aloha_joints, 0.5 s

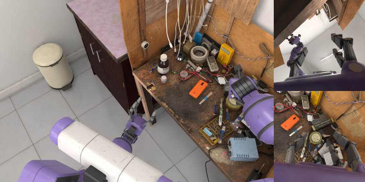R joints 147 107 -111 109 -107 62 38, 664 -443 190, 56 -19 -81, -7 -98 18, 88. L joints 58 0 -2 45 -14 90 0, 612 -37 25, 30 -34 89, 40 89 20, 88. Torso joints 283. Camera 14 -158 1107, 53 14 -83, 16 -98 -6
[1.007, 0.005, -0.037, 0.790, -0.248, 1.579, -0.004, 0.68, 2.562, 1.872, -1.940, 1.906, -1.863, 1.076, 0.666, 0.69, 0.283]

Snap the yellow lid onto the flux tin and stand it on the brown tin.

[1.005, 0.005, -0.037, 0.792, -0.248, 1.578, -0.004, 0.68, 2.571, 1.882, -1.924, 1.914, -1.853, 1.101, 0.655, 0.69, 0.283]
